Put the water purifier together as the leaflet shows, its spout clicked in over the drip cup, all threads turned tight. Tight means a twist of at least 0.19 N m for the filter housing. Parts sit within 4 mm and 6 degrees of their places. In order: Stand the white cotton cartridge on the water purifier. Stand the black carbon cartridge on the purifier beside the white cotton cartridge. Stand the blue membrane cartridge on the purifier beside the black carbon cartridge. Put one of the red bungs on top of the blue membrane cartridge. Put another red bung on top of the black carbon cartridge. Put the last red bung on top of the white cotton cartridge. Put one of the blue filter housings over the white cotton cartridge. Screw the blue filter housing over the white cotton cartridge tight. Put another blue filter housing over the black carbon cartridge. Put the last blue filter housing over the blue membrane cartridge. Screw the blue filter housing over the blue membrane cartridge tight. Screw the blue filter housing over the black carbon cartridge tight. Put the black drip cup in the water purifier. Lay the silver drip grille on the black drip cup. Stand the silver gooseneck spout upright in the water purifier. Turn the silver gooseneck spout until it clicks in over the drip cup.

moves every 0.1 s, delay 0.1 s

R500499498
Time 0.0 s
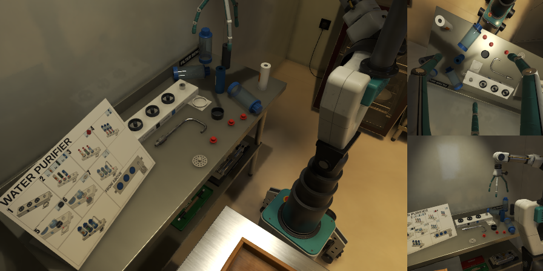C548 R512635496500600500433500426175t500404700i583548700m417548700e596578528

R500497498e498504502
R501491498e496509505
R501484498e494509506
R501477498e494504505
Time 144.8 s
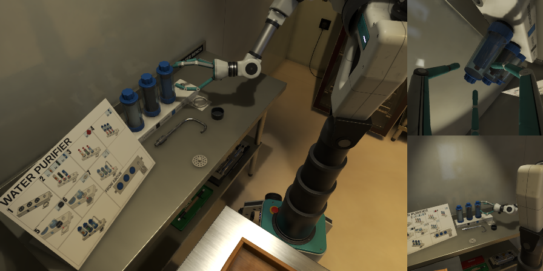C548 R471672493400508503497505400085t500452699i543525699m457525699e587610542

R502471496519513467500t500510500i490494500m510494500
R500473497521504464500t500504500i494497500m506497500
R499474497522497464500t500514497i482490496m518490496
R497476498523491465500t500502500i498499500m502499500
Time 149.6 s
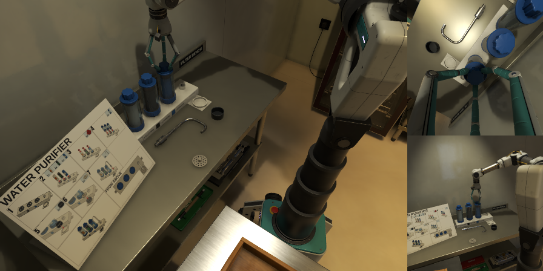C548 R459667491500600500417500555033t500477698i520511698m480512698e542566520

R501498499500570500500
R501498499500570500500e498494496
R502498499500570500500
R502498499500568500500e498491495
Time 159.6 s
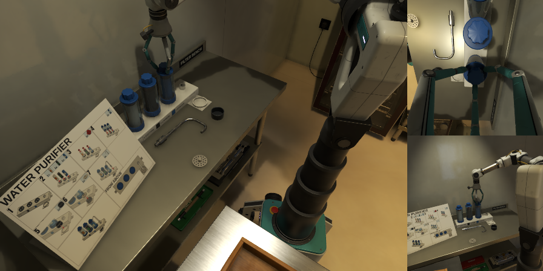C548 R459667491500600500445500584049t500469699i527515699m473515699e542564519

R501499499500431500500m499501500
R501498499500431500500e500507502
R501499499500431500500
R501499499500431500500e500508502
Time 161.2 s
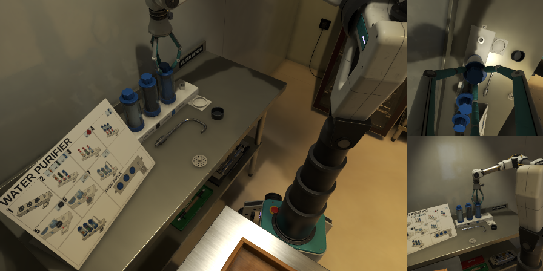C548 R459667492500600500571500430050t500468700i527515699m472516699e544573523

R501499498500448500500
R501499498500466500500
hold
R501499499
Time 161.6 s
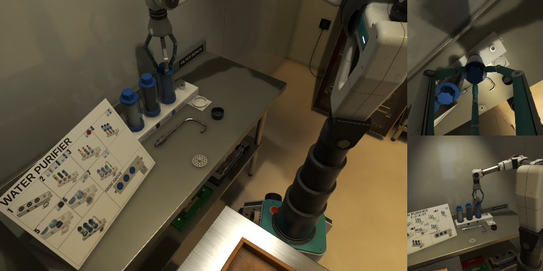C548 R459668491500600500598500480050t500468700i527515699m472516699e544574523

hold
hold
hold
hold
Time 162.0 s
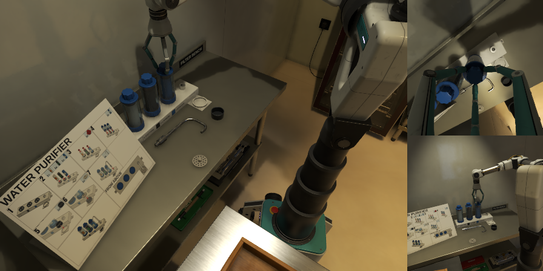C548 R459668492500600500598500481050t500468700i527515699m472516699e544574523

hold
hold
hold
Rt500505500i496498501m504497501
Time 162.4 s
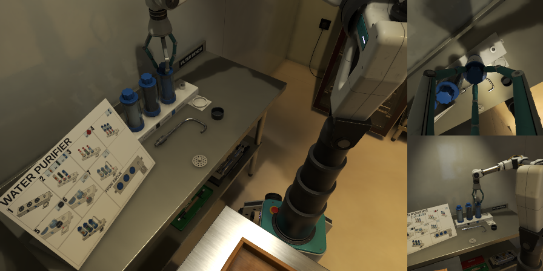C548 R459668492500600500598500481050t500468700i527515699m472516699e544574523

Ri492496501m509495501
Rt500506500i496498500m504498500
R501499499500502500500t500506500i495497500m505497500
R501499499500516500500t500506498i492496497m507496497
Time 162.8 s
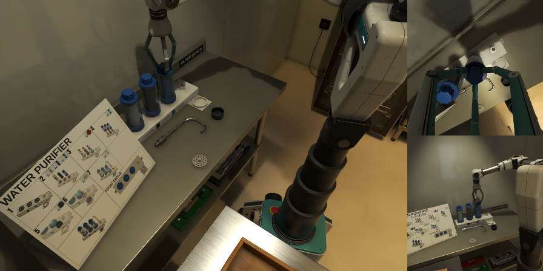C548 R459668492500600500598500481039t500473700i522513700m478513700e544574523

R501499499500533500500t500513496i482490494m518490494e499498499
R501499499500550500500t500520493i473485489m526484489
R501498499501560500500t500521493i472486489m526484489e499495498
R501498499501566500500t500521493i471486488m527483488
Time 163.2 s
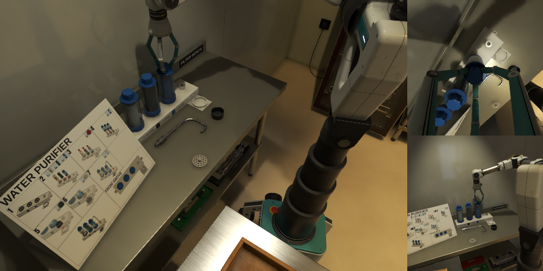C548 R459668492500600500582500443034t500476699i521511699m481512699e543573523

R501498498500568500500t500521493i470486488m528482488e499495498
R501498498500569501500i469485488m529481488
R501498499500569501500t500522493
R501498499500569500500i468485487m530481487e498497498
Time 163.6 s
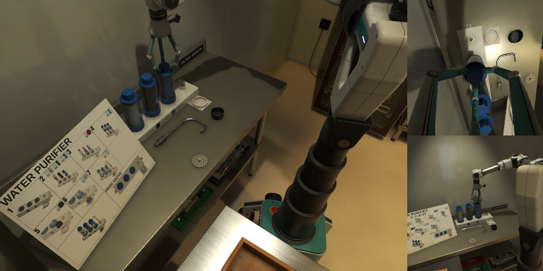C548 R459668492500600500514500401033t500476698i520511699m481512699e543572522

R501498499500569500500
R501498498500569500500
R501498499500569500500e498497498
R501498499500569500500
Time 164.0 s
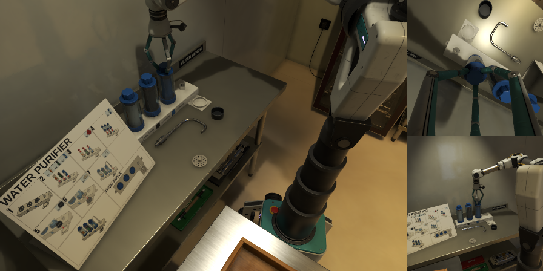C548 R459668492500600500436500423033t500477698i520511699m481512699e543571522

R501498499500569500500i467486487m529480487e498493497
R501498499501569500500
R501498499500569500500
R501498499500569500500e498495497
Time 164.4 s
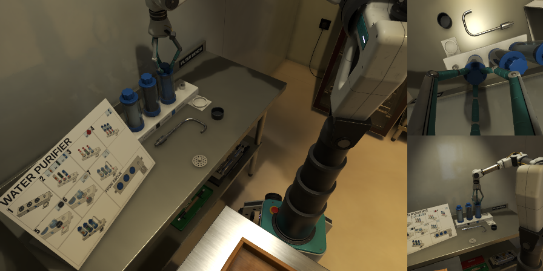C548 R459668492500600500400500496033t500477698i520511699m480512699e543568521

R501498499500570500500
R501498499500569500500
R501498499500569500500e498495497
R502498499500569500500
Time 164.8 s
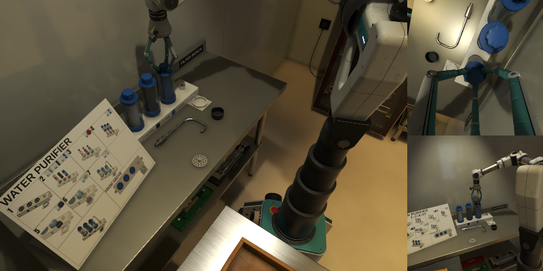C548 R459668492500600500431500572033t500476698i520511699m480512699e542566520

R502498499501569500500i467487487e497492495
R502498499500569500500
R502498499500568500500e497492495
R502498499500562500500
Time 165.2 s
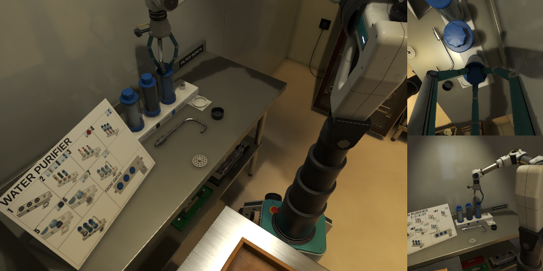C548 R459668492500600500507500600033t500477698i520511699m480512699e542564519

R502498499500553500500
R502498499500534500500
R502498499500517500500
hold
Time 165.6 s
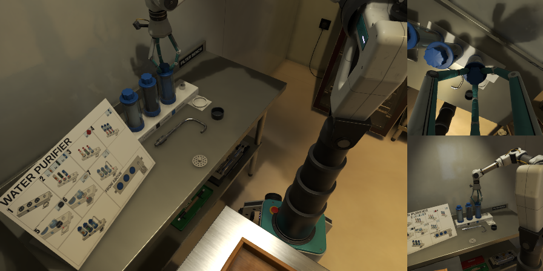C548 R459668492500600500560500580033t500476698i520511699m480512699e541561518

hold
hold
Rt500517495i475491491m524485491
R502498498500497500500t500506499i491497498m508495498
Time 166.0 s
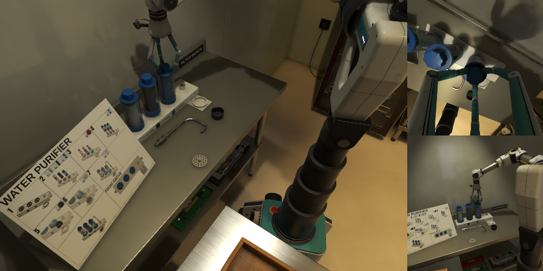C548 R459668492500600500562500578033t500476698i520511699m480512699e541561517

R502498498500483500500t500499500i501500500m499500500e500501500
R502498498500466500500t500499500i501501500m499501500
R502498498500449500500t500499500i501501500m499501500
R501498498500439500500t500499500i501501500m499501500e502509504
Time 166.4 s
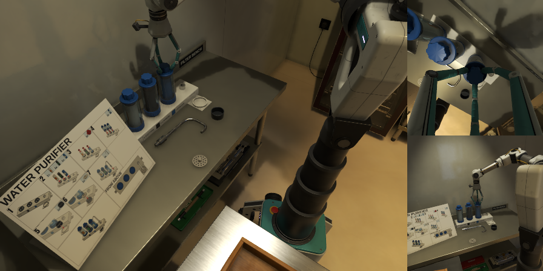C548 R459668492500600500541500591038t500474699i522513699m478512699e541561518

R501499499500433500500t500495500i505502500m495503500
R500499499500431500500t500496500i506502500
R501499499500431500500t500497500i505502500e501511504
R501499499500431500500i502501500
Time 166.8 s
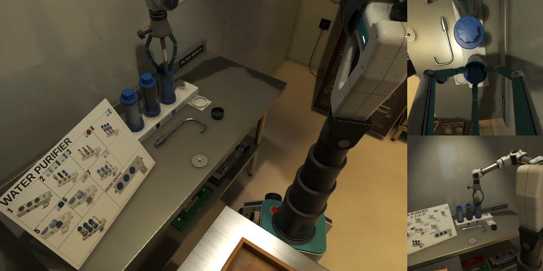C548 R459668492500600500453500588049t500469699i528516699m473515700e542565519

R501498499500431500500e500507502
R501498498500430500500
R500499498500430500500t500499501e501507502
R501499498500430500500
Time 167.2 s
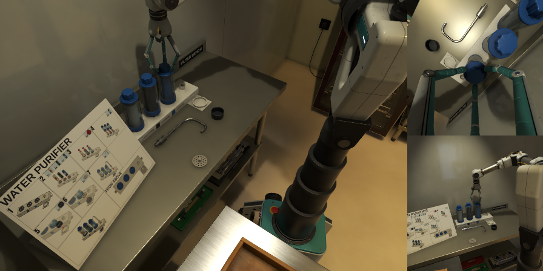C548 R459668492500600500406500534050t500469699i528516699m473515700e542567520

R501499499500431500500e501506502
R501498499500431500500
R501498499500431500500
R501499499500430500500e501507502
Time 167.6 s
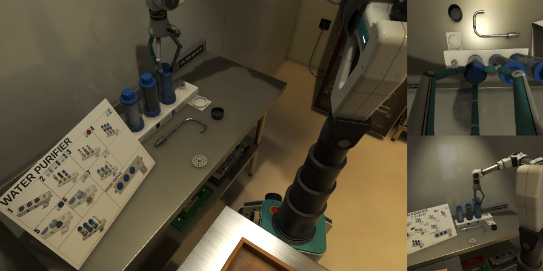C548 R459668492500600500412500452051t500468700i528516699m473515700e543569521

R501499499500430500500
R501499499501430500500e499504500
R501499498501431500500
R501499498500431500500
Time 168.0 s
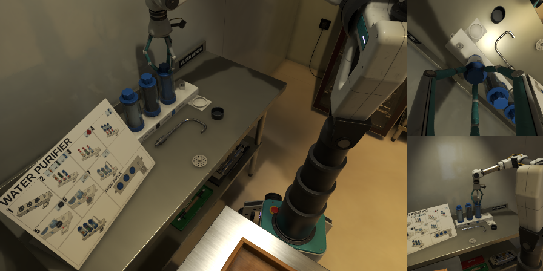C548 R459668492500600500478500402051t500468700i528516699m473515700e543571522

R501498498500431500500e499507501
R501498499500430500500
R501498499500430500500e499503500
R501499498500432500500
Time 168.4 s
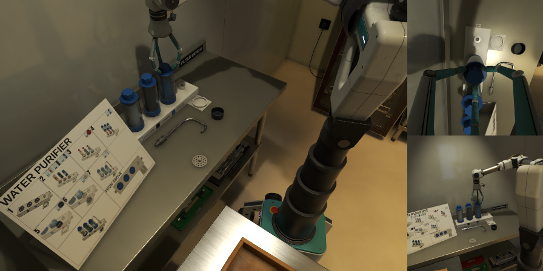C548 R459668492500600500559500419051t500468700i528516699m473515700e543573522

R501499499500438500500
R501499499500447500500e501504501
R501499499500465500500
hold
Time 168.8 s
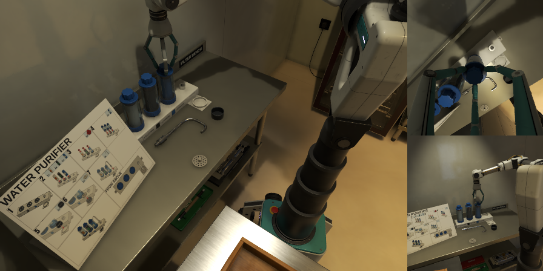C548 R459668492500600500598500478051t500468700i528516699m473515700e543574523

hold
hold
hold
Rt500506500i495497500m505498500
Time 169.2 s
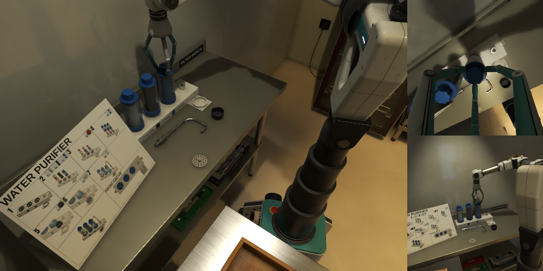C548 R459668492500600500599500487051t500468700i528516699m473515700e543574523

Ri491495500
Rt500506500i496497500m504498500
R501498499500502500500t500505500i496497500m504497500
R501498499500516500500t500505498i495497498m505497498
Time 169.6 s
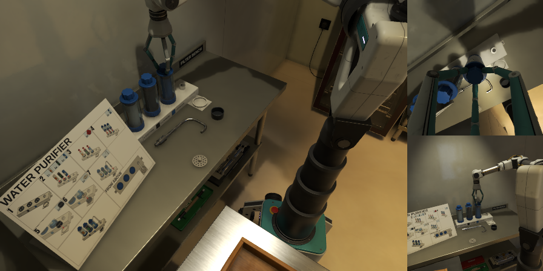C548 R459668492500600500599500486038t500474700i522513700m477513700e543574523

R501498499500533500500t500511496i486492495m513492495
R501499499501550500500t500517494i479488492m520487492e500497499
R501498499501561501500t500518494i478488492m521486492
R501498498501566501500e498495498
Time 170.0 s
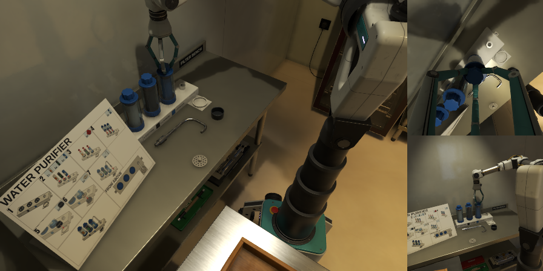C548 R459669492500600500585500447034t500476699i520512699m480513699e543574523

R501498499500568500500m521485492
R501498499500569500500t500517495i479487492e498498498
R501498499500569500500
R501498499500569500500e499494498
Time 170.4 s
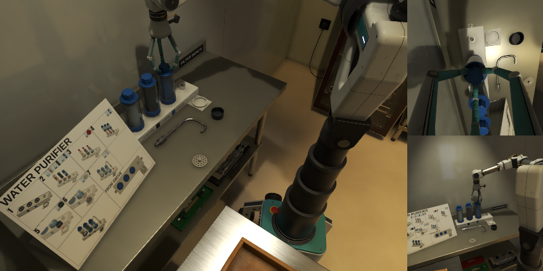C548 R459669492500600500519500402034t500477698i520512699m480513699e543573522

R501498499500569500500
R501498499500569500500
R501498499501569500500e499497498
R502498499501569500500
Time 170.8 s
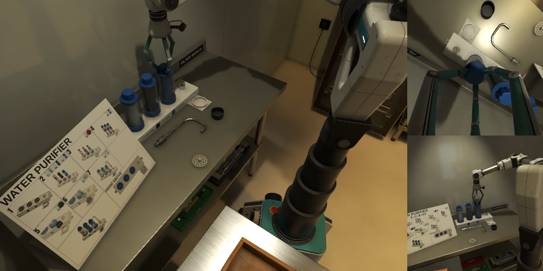C548 R459669492500600500432500427034t500477698i520512699m480513699e543571522

R502498499501569500500i478487492m520484492e498494497
R501498499500569500500t500519494i475485490m523482490
R501498499500569500500t500522493i472483489m526480489
R502498499500569500500t500523493i471482488m527479488e499496498
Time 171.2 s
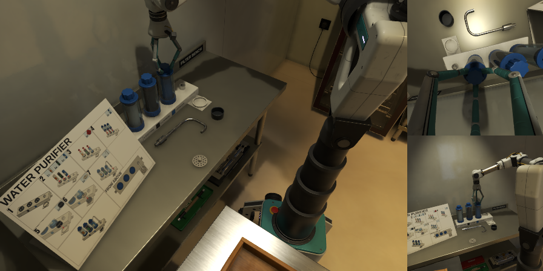C548 R459669492500600500400500492033t500477698i520512699m480513699e542569521

R502498499500568500500
R502498498500568500500t500523492e498491496
R502498498500569500500
R502498498501569500500
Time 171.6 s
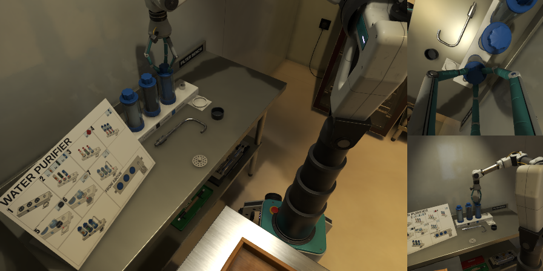C548 R459669492500600500427500568033t500477698i520511699m481513698e542567520

R501498498501568500500i469485487m524477488e498495496
R500498498500562500500i466488488m521475489
R500498498500553501500i464490487m518473489
R497497498500535501500i460496487m513470490
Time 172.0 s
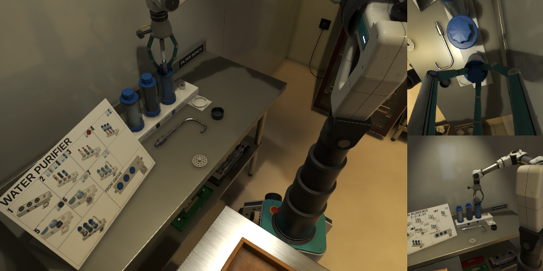C548 R460669492501600500495500600034t500477698i528503699m489515697e542564519

R495497499500519501500i455501486
Rt501522493i452505486m509471491
Rt501522493i454506486m512468489
Rt501521494i458506487m516465488
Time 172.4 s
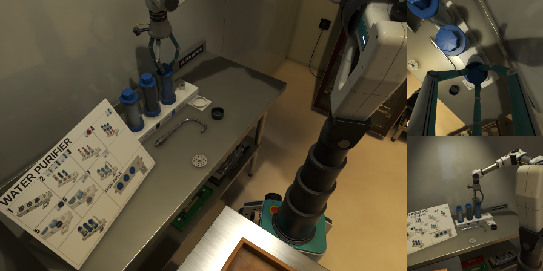C548 R459669491500600500517500598032t500479698i523502698m484517698e541564519

Rt501515495i468500490m517476491
R501498500t500505499i490500498m505491498
Rt500499500i500501500m499500500
Rt500499500i501501500m499501500
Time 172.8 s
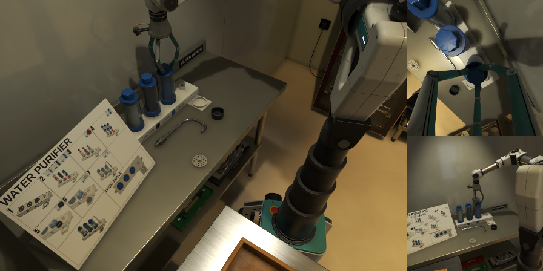C548 R459669491500600500518500598034t500478698i524501698m484517698e541564519

Rt500499500i501502500m498501500
Rt500499500i501503500m498501500
Rt500495500i505507500m494501500
Rt500490501i505511501m491500501
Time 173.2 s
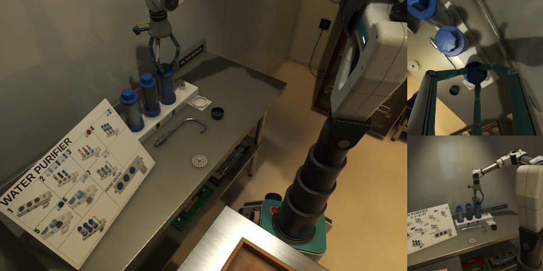C548 R459669492500600500519500598041t500474698i527505699m480519698e542564519

Ri503510501m491499501
R501496498t500497501i500507501m495498501
R501487498t500499500i501504500m496500500e499494498
R501478498500496500500t500499500i501503500e502489499
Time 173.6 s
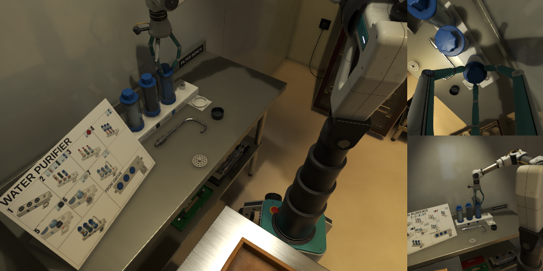C548 R459668492500600500519500598054t500466699i530515700m472517699e542564519

R500473498500480500500m498500500
R500474497501463500500
R498478495501447500500
R496481493500439500500e499502499
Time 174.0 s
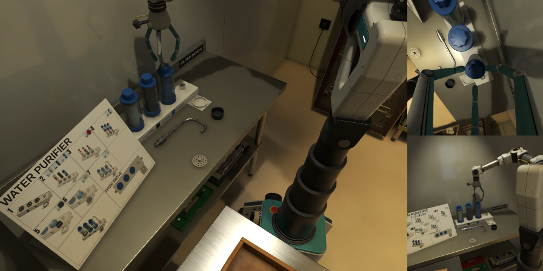C548 R459660491500600500491500600057t500465699i531517700m469518699e543560519

R495485491500434500500e496503497
R495488489500433500500e494504496
R494490488500433500500e493507496
R494493488500433499500e492509495
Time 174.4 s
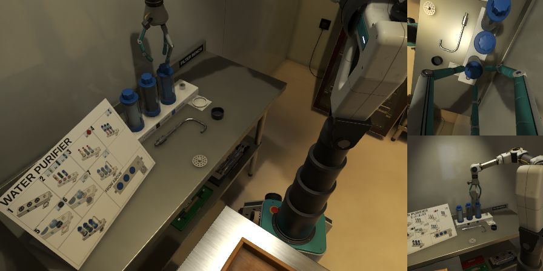C548 R457655489500600500423500564057t500465699i531517700m469518699e542561518

R493494488500433499500e492508494
R493495488500433500500e492507494
R493496488500433500500e494508495
R494497488500432500500e493510495
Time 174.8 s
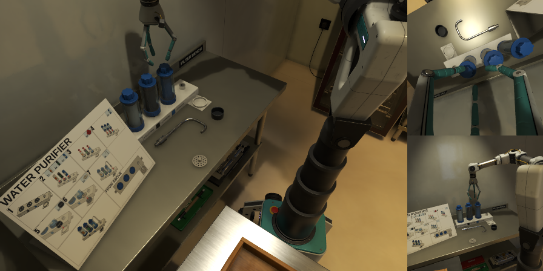C548 R454653485500600500401500487057t500465699i531517700m469518699e539563516

R493498488500432500500e491509493
R493498488500433500500e493509494
R494499488500433500500e491509493
R494499488500433500500e493510494
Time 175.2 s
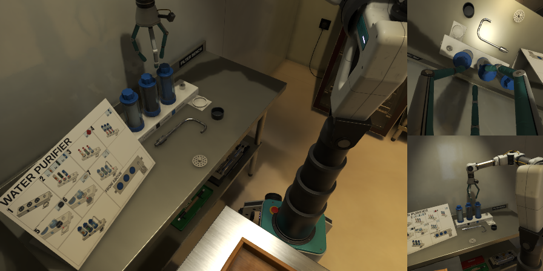C548 R452653481500600500442500419057t500465699i531517700m469518699e537565514

R493499489500433500500e492507492
R493500488500433500500
R493501488500433501500
R493503487500433501500e493509493
